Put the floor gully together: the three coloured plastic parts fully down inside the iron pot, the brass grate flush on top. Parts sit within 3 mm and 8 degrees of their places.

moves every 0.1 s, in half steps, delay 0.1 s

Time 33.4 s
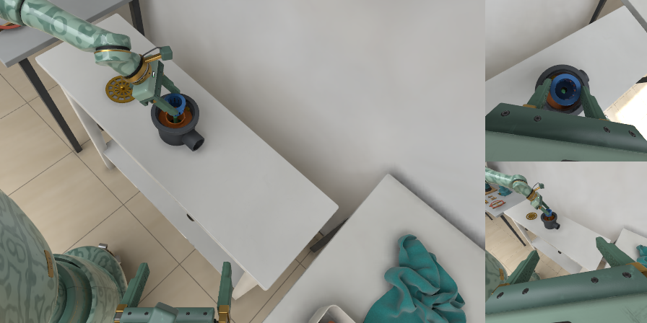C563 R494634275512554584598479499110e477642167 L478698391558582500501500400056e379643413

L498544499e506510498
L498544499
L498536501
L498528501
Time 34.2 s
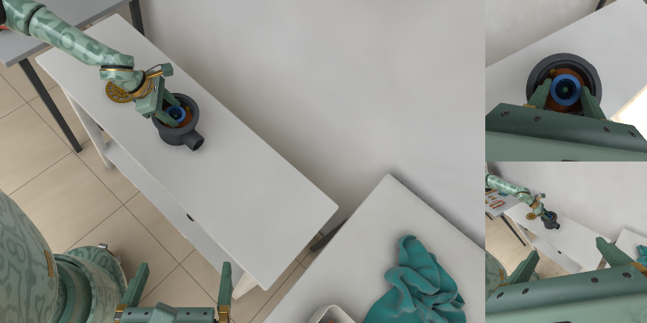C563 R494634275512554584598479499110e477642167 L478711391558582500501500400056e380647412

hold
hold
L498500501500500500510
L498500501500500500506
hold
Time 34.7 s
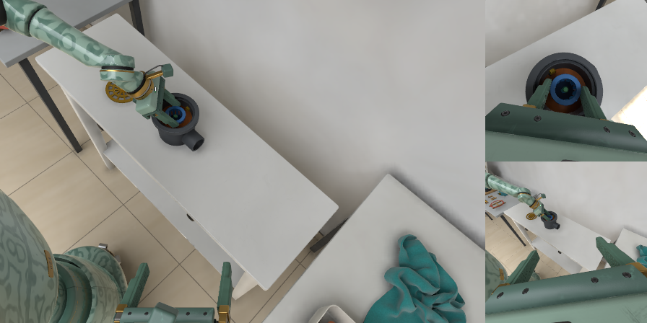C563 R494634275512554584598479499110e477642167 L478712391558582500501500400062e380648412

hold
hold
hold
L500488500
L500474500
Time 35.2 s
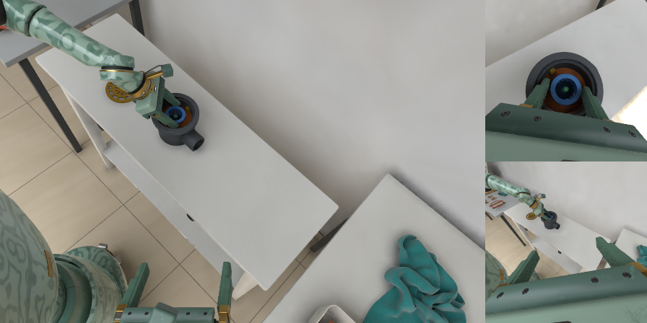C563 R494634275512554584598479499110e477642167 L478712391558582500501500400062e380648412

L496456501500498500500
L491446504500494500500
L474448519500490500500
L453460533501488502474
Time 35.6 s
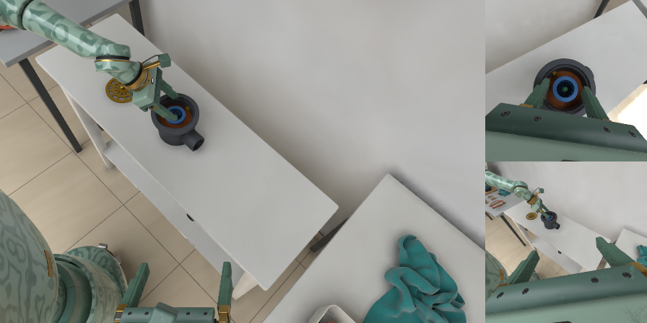C563 R494634275512554584598479499110e477642167 L477702392558582502503500400062e378645413

L432480547501486502500
L419496554501484502500
L416512557499482502500
L418522557498482501500
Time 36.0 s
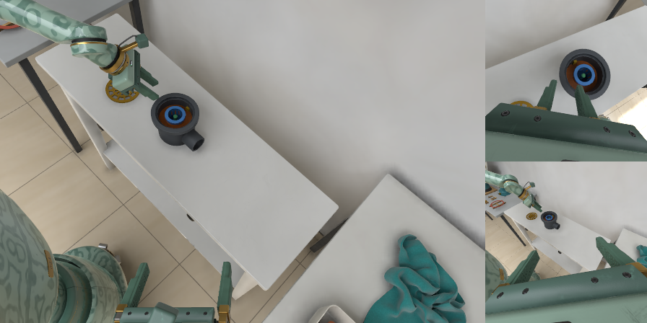C563 R494634275512554584598479500110e477642167 L462699402556582509515501401036e364639412

L419534556500482500500
L419540554501482502500
L422548551501482502500
L428552550501482502500
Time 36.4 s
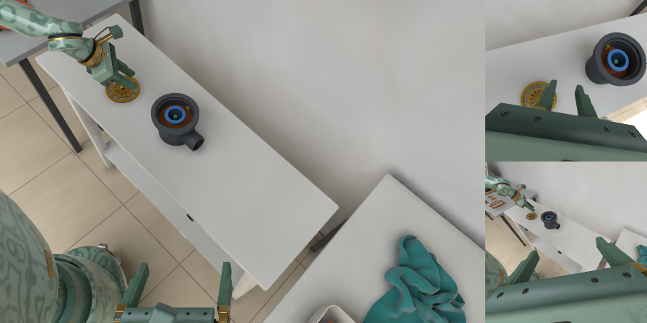C563 R494634275512554584598479499110e477642167 L445706414554583516528500404036e350634408

L439554543501484502500
L449552534499486502500
L464540522498490501500
L478526512500494500500
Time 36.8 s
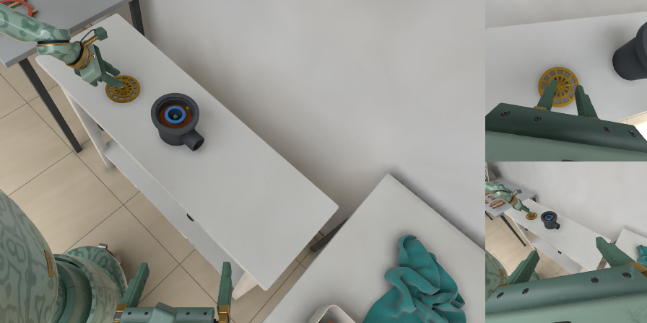C563 R494634275512554584598479499110e477642167 L433718423551583521538500408036e345632406

L491512504
hold
hold
L507508504
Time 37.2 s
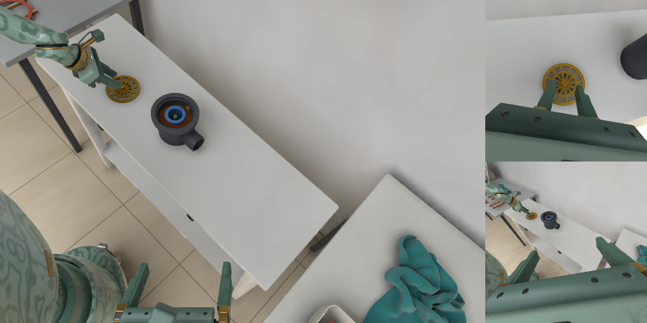C563 R494634275512554584598479499110e477642167 L431720424551583522540500408036e345632406

L514518507
L517528508
L512532507
L507528504
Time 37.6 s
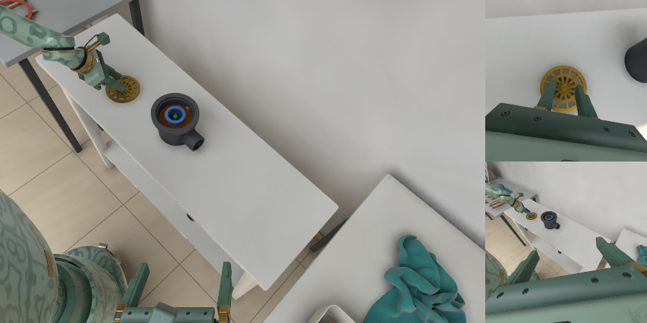C563 R494634275512554584598479499110e477642167 L434725425551583522540500408036e348635408

L502520501
L500510500
hold
hold
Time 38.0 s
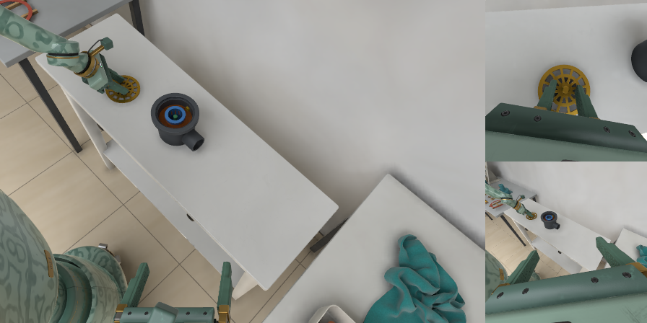C563 R494634275512554584598479499110e477642167 L435729426551583522540500408036e351637409

L499500498500498500464
hold
hold
L498498501
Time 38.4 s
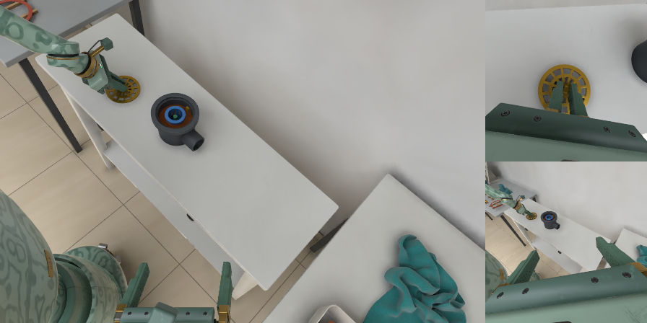C563 R494634275512554584598479499110e477642167 L435729425551583522541500409013e351637409

hold
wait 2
L500486500
L502468499500502500500
L509442494500510500500
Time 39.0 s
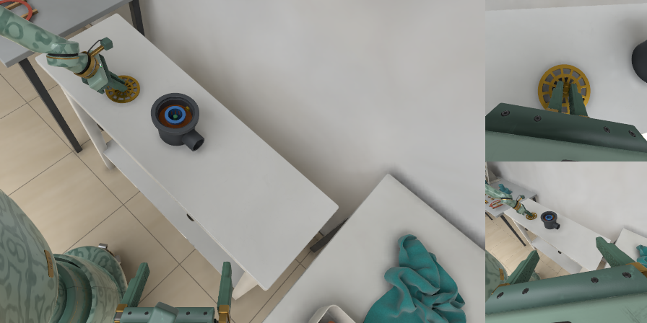C563 R494634275512554584598479499110e477642167 L435728426550583522541500409013e351637409

L517420485502516499500
L535410474502518499500
L550412462500520500500
L564420452499522498500
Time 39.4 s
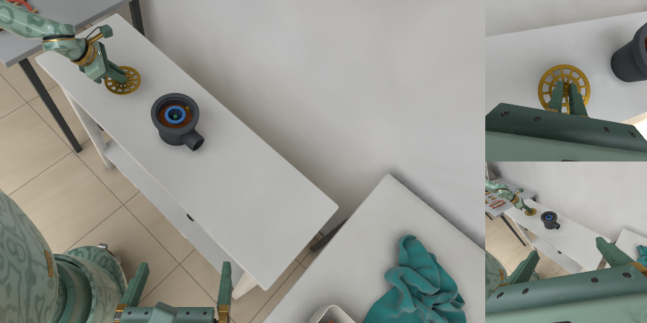C563 R494634275512554584598479499110e477642167 L438713422552584518532501405013e347633407

L572430444499522498500
L579446438499522498500
L584462435499522498500
L588480432499522498500e580526521
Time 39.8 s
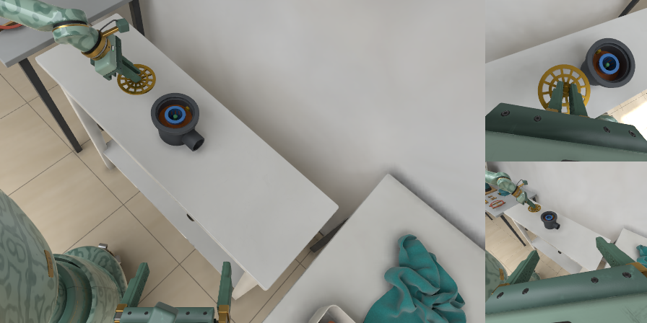C563 R494634275512554584598479499110e477642167 L453699411554584509516500401013e353635410

L586494432500522500500
L579502438500520500500
L567512441499518498500
L549512458499514498500
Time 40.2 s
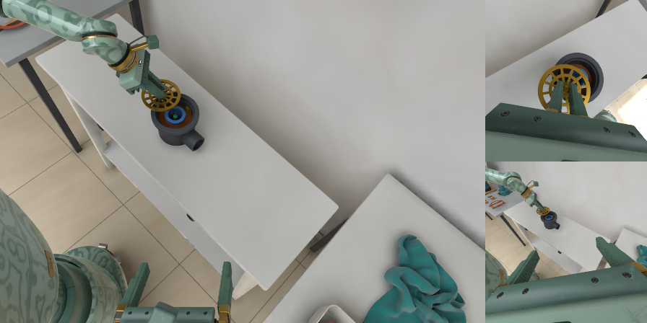C563 R494634275512554583598479499110e477642168 L471698397555584500500500400013e371641413

L529510476499508498500
L512504489
hold
hold
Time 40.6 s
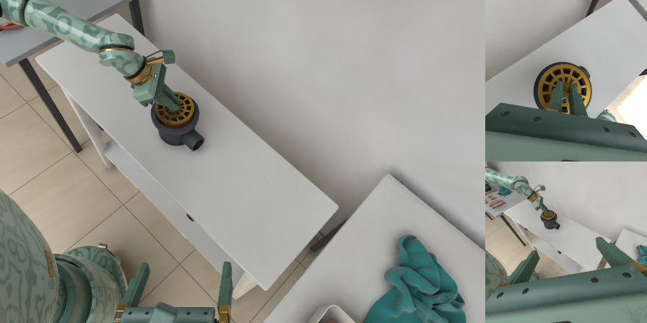C563 R494634275512554584598479499110e477642168 L479700391555583496494500400013e379644413

hold
L498506501
L498516501
L500520500
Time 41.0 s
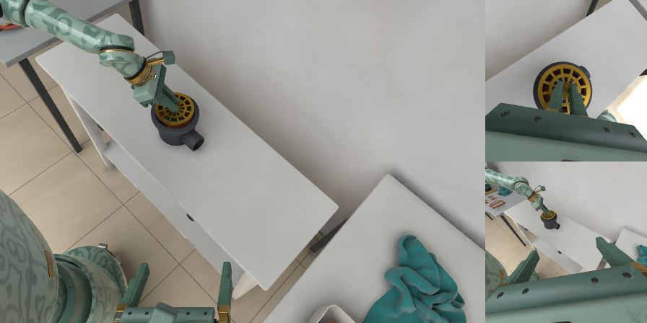C563 R494634275512554584598479499110e477642167 L478701391555583496494500400013e379644413

L499518498
L498514499
L498508501
L498502501
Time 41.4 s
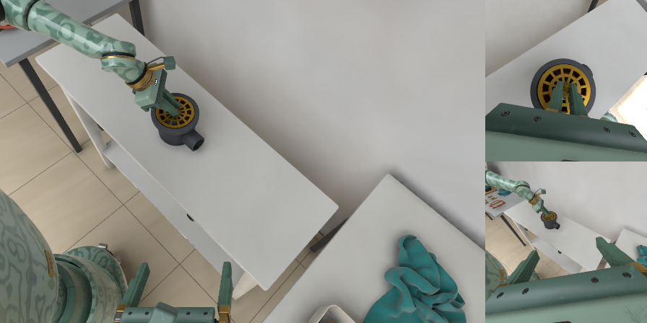C563 R494634275512554584598479499110e477642167 L479705391555583496494500400013e380646412

hold
hold
L500500500500500500523
hold
hold
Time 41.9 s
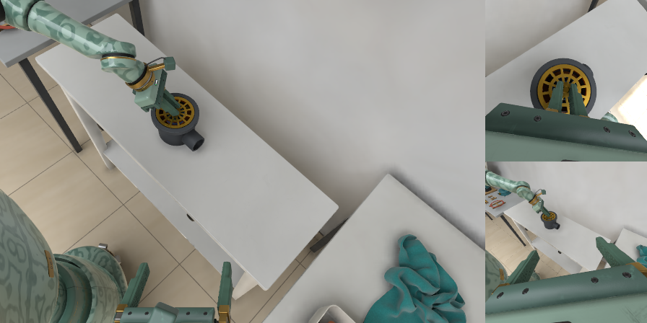C563 R494634275512554584598479499110e477642167 L479706391555583496494500400015e380646412

L498500499
L498494499
L498482501
L492462500
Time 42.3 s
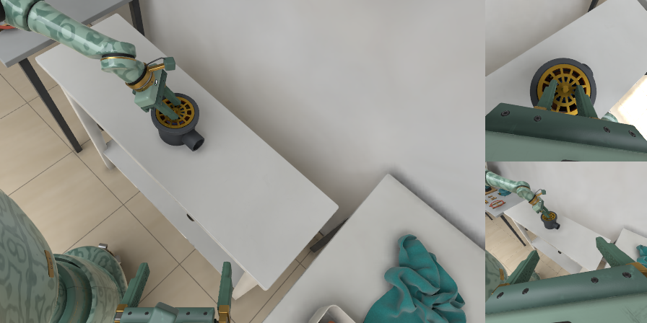C563 R494634275512554584598479499110e477642167 L478705391555583496494500400036e380646412

L480440501
L459426502
L439424503
L429432504
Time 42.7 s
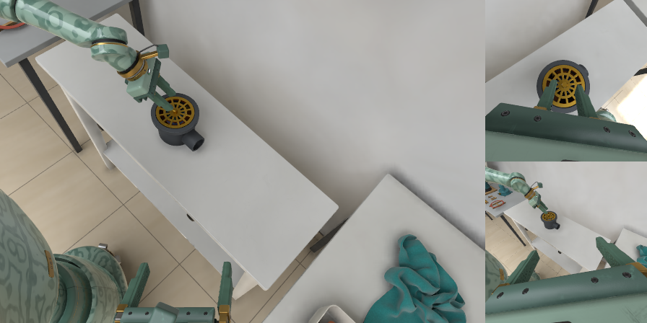C563 R494634275512554584598479499110e477642167 L474694391556583496494500400036e374641413

L424446503
L437460504
L455476503
R500500500 L475488500
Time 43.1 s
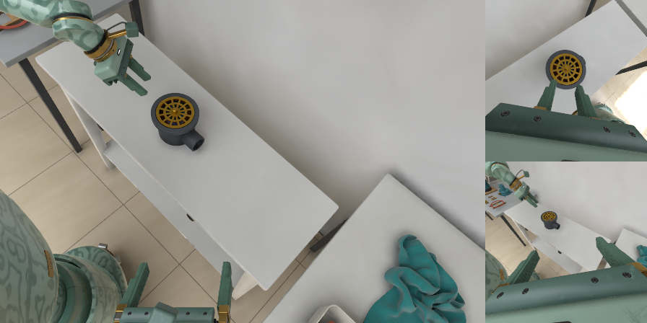C563 R494634275512554584598479500110e477642167 L459682392556583497494500400036e358635411

hold
hold
hold
hold
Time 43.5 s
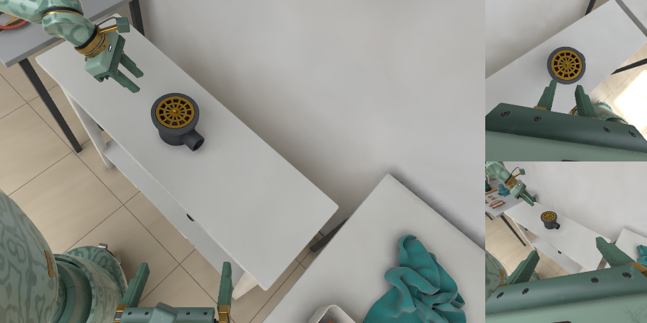C563 R494634275512554584598479499110e477642167 L456681392555583496493500400036e355634410

hold
hold
hold
hold
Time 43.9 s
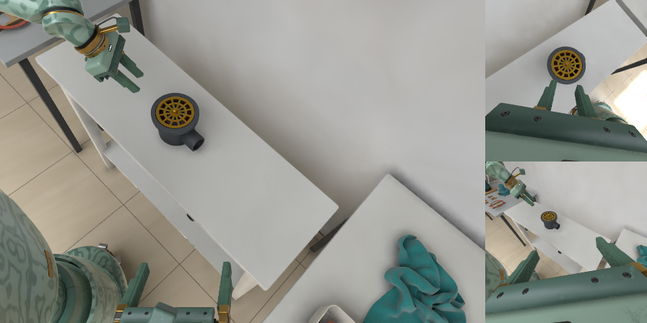C563 R494634275512554584598479499110e477642167 L456681392555583496493500400036e355634410

hold
hold
hold
hold
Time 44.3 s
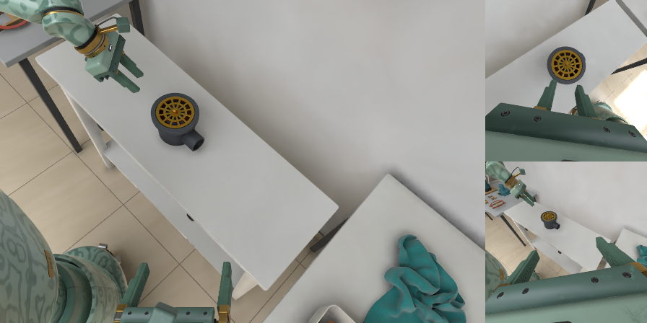C563 R494634275512554584598479499110e477642167 L456681392555583496493500400036e355634410

done
